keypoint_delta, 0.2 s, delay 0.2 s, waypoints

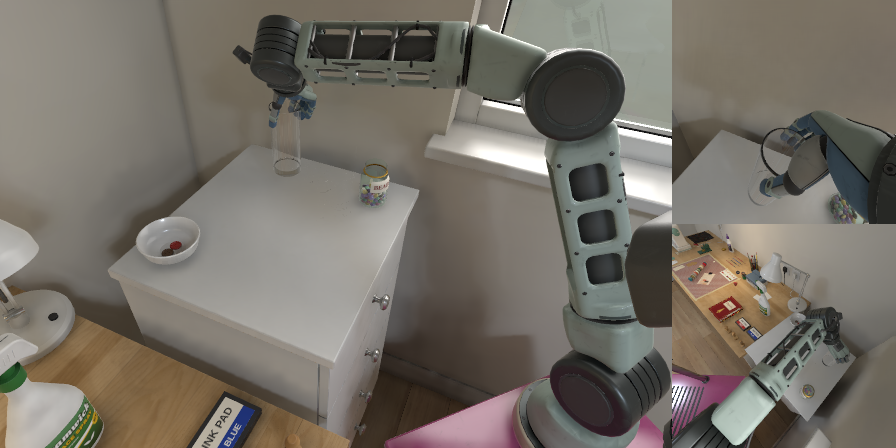R -90 422 811, -30 94 16, 51 1 86, 57, tips 13 5 105, 18 74 106, 3 75 105, -11 70 102, -23 71 92. Camera 1465, 2 66 75, 100 -4 0

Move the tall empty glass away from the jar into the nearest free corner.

R441515546506501516491499491t501522497i499488500m501494499r500497500l500500500
